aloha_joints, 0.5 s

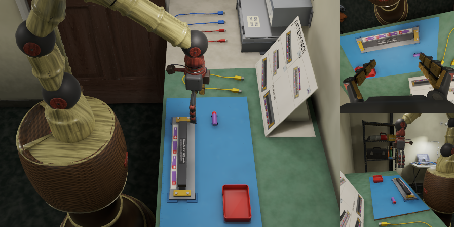R joints -6 -5 29 107 0 49 10, 477 47 229, 0 0 -100, 7 100 0, 127. Torso joints 267. Camera 557 -970 1320, -11 67 -74, 99 10 -6
[-0.103, -0.094, 0.512, 1.870, -0.001, 0.854, 0.175, 0.96, 0.267]

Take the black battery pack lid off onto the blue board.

[-0.045, -0.103, 0.576, 1.940, 0.003, 0.733, 0.680, 0.47, 0.267]
